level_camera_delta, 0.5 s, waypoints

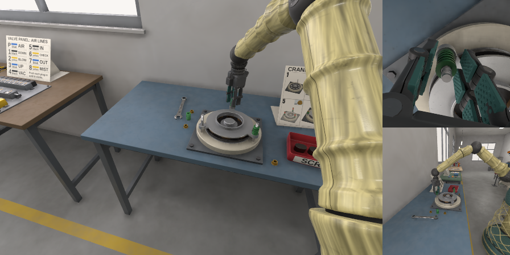R 217 494 845, 1 100 -1, 41 -1 -91, 34. Base. Camera 609, 0 62 78, 100 0 0

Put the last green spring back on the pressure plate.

R494450500500500500506 B500500500
